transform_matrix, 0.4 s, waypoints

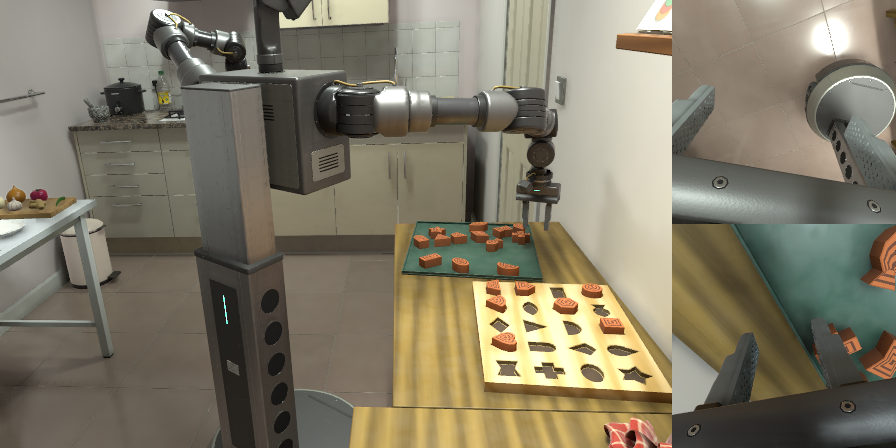R 558 -494 867, 0 0 -100, -20 98 0, 46. L 371 517 1097, 0 0 -100, 0 -100 0, 110. Base. Camera -939 -1059 1433, 71 62 -34, 65 -76 -5
right matrix: -0.980 -0.197 -0.003 0.558 -0.197 0.980 -0.003 -0.494 0.004 -0.003 -1.000 0.867; gripper: 0.046
left matrix: 1.000 0.000 0.000 0.371 0.000 -1.000 0.001 0.517 0.000 -0.001 -1.000 1.097; gripper: 0.110
base: 0.000 0.000 0.000

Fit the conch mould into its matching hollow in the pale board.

right matrix: -0.996 -0.094 -0.005 0.663 -0.094 0.996 0.000 -0.404 0.005 0.000 -1.000 0.848
left matrix: 1.000 0.000 0.000 0.371 0.000 -1.000 0.000 0.517 0.000 0.000 -1.000 1.096
